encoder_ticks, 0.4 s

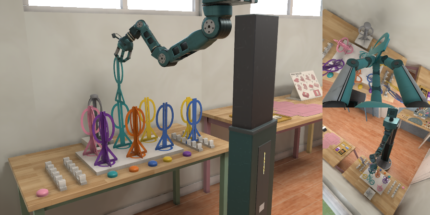R joints 2 59 78 34 -94 102, 743 27 1303, 59 -11 -80, -19 -98 0, 0, tips 0 -11 152, 6 3 151, -6 3 150. Torso joints 831. Base. Camera -708 1168 1416, 68 -70 -22, -72 -70 -2
2069,2718,2939,2440,977,3209,0,0,-11,152,6,3,151,-6,3,150,831,0,0,2048

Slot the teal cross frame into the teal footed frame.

2069,2699,2943,2440,990,3200,28,1,19,130,-18,-18,127,17,-14,130,831,0,0,2048
